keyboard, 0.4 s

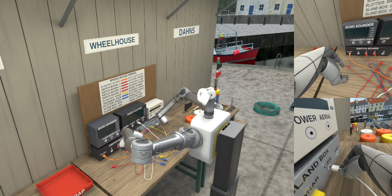R 107 1122 1947, -48 77 42, 66 0 75, 0, tips 17 41 135, 18 58 136, 7 47 77, -11 43 69. L -165 915 1249, 12 91 41, 96 0 -26, 16, tips 15 -28 134, 16 -74 136, 6 -47 80, -11 -43 71. Base. Camera 1168, -1 38 92, 100 3 0

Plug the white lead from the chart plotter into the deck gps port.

R> a11 w9 middle 0 0 -4 ring 0 1 -5 L> x1
